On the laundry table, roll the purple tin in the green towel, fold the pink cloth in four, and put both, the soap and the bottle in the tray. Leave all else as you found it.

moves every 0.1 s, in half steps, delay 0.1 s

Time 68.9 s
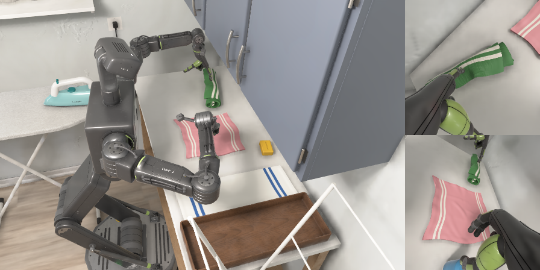C543 R511771537499600500528501596044t515517624i523576625m506577625r490540566l479539560e509729436 L499776665451586488417449479096t512512623i526365605m505358612r490460566l479461559e430728651

R528522533501550498500t501507499i500497500m500496499l500500499 L521514398504504472500t502488501i498540512
R530526537501554498500t500499500i500501500m500501500l500500501 L524516388505506471500i499518502m500512500
R532528538501558498500i501500500m501500500 L525516386505506469500i500513500m500512500
R534530539501558498500t500497501m500501501 L524516388504506468500i500511500m500512500
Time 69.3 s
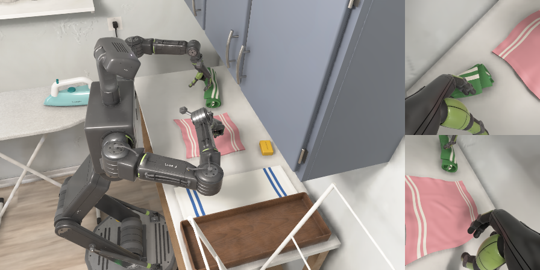C543 R518776545500600500562500579038t515522624i523575625m506574625r490540566l479539560e512731446 L505780643469595494407468481070t515496627i524417625m506406625r490460566l479461559e422729651

R532532538500556500500i500499500e507512575 L523518390504506468500t500499498i500505500m500512500
R529530534501552498500 L521518393505506471500t500492499i500503500m500512500
R528524529501548498500 L519514401504506472500t500489500m500505500
R520518522500536500500 L517510423502506479500t500489500m500505500
